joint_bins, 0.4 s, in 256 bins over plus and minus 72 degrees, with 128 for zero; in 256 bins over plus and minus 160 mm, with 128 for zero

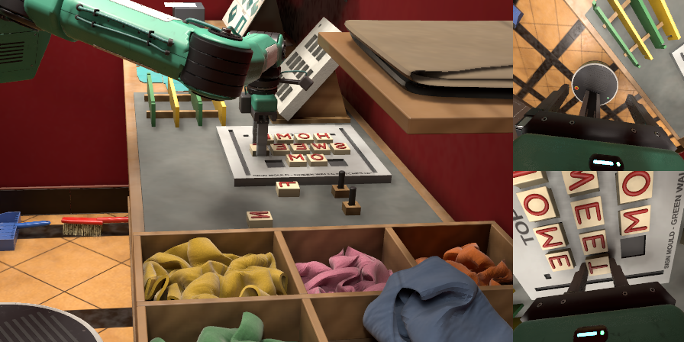R joints 64 70 -78 113 -103 82 71, 498 -383 42, 0 1 -100, -47 -88 -1, 41. L joints 103 33 -79 132 109 -95 111, 359 83 284, 0 0 -100, 17 -99 0, 110. Torso joints 612. Base. Camera -531 -1686 636, 58 73 -37, 80 -60 4

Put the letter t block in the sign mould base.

128 128 128 128 128 128 128 129 128 128 128 128 128 128 128 255 128 128 128 128
